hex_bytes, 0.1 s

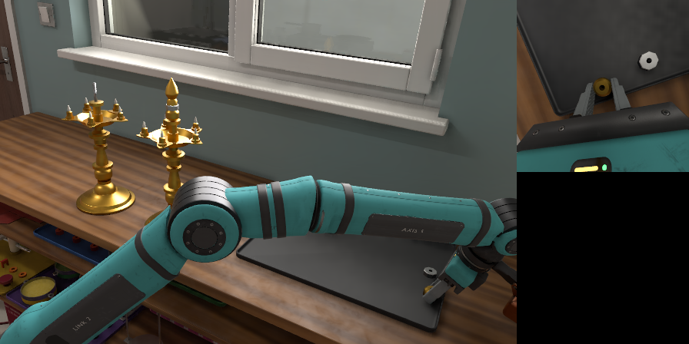R 410 600 724, -32 91 25, 61 0 79, 30. Base. Camera 622, 2 42 91, 100 -6 0

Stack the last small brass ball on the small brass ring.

81C8027CD800800800FFF800800800
